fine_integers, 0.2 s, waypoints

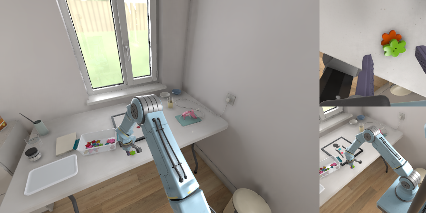R 605 67 780, 0 1 -100, 71 -70 -1, 55. Base. Camera 19 144 1504, 74 -38 -55, -46 -89 0
60484,6693,78039,-28901,-12156,-27,5489,0,0,0

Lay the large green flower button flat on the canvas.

60531,6325,77876,-28902,-12151,-26,5489,-1,4,0
